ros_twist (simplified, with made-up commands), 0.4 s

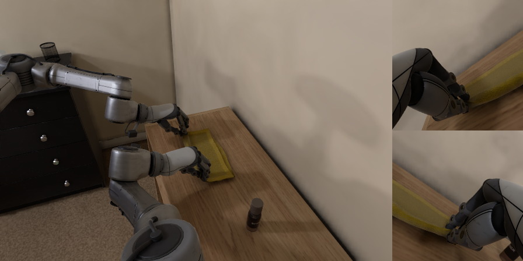R 632 212 39, 51 -2 -86, 86 -3 51, 0, tips 17 42 135, 26 55 136, 5 56 136, -11 51 132. L 638 414 39, 50 -2 -86, -86 3 -50, 0, tips 17 -41 135, 26 -55 136, 6 -57 136, -11 -52 131. Camera 453 -273 627, 25 73 -64, 94 -33 -1

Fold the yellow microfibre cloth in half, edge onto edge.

right_twist: {linear: {x: -0.004, y: -0.001, z: -0.006}, angular: {x: 0.00, y: 0.00, z: 0.00}}
right_gripper: {position: 0.000}
right_thumb: {thumb_x: 0.000, thumb_y: 0.000, thumb_z: 0.000}
right_index: {index_x: 0.000, index_y: 0.000, index_z: 0.000}
right_middle: {middle_x: 0.000, middle_y: 0.000, middle_z: 0.000}
right_ring: {ring_x: 0.000, ring_y: 0.000, ring_z: 0.000}
left_twist: {linear: {x: -0.003, y: 0.002, z: -0.005}, angular: {x: 0.00, y: 0.00, z: 0.00}}
left_gripper: {position: 0.000}
left_thumb: {thumb_x: 0.000, thumb_y: 0.000, thumb_z: 0.000}
left_index: {index_x: 0.000, index_y: 0.000, index_z: 0.000}
left_middle: {middle_x: 0.000, middle_y: 0.000, middle_z: 0.000}
left_ring: {ring_x: 0.000, ring_y: 0.000, ring_z: 0.000}
